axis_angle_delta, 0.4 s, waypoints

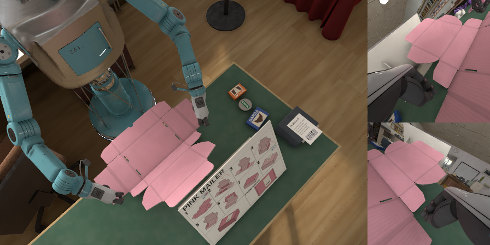R 651 -294 842, 16 24 -96, 93 28 22, 0, tips 12 45 122, 22 48 125, 3 52 126. L 662 149 848, 18 -8 -98, -88 43 -20, 0, tips 12 -45 121, 22 -47 125, 3 -51 126. Base. Camera 997 -142 1949, -33 20 -92, 68 72 -9

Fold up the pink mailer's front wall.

right position: -2.8 0.6 1.5; rotation: 0.86 0.22 -0.46 22.9; thumb: 0.1 -0.3 0.1; index: 0.1 0.1 0.0; middle: 0.1 -0.2 -0.1
left position: -2.6 -8.6 -1.0; rotation: 0.23 0.27 -0.94 17.7; thumb: 0.2 0.2 0.1; index: 0.1 -0.2 0.1; middle: 0.0 0.1 -0.1
base: 0.0 0.1 0.0
